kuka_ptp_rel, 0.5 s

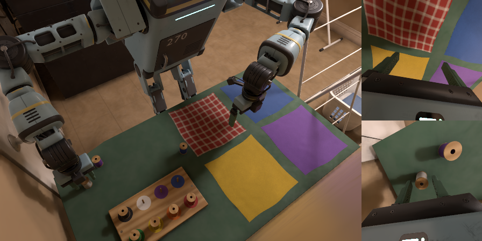R joints 59 96 -68 99 91 -60 2, 322 -596 840, 0 1 -100, -3 100 1, 51. L joints 112 14 -101 93 91 -79 79, 465 11 923, 0 0 -100, 0 100 0, 110. Torso joints 452. Base. Camera 771 -491 1645, -48 33 -81, 57 82 0

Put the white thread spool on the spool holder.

R: PTP_REL {A1 -1.73, A2 -2.44, A3 -1.31, A4 -2.21, A5 -1.17, A6 2.81, A7 0.11}
L: PTP_REL {A1 -0.01, A2 -0.06, A3 -0.01, A4 -0.09, A5 0.01, A6 -0.01, A7 -0.03}
